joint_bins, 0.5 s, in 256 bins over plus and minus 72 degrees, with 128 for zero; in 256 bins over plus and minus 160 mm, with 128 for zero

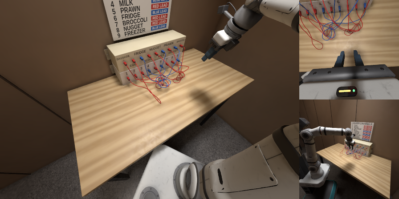R joints -9 2 91 16 74 -51, 516 132 245, 18 30 -94, 84 -54 -1, 29. Torso joints 286. Base. Head 26 52. Camera -8 183 491, 56 27 -78, 43 -90 0

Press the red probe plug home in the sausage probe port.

done
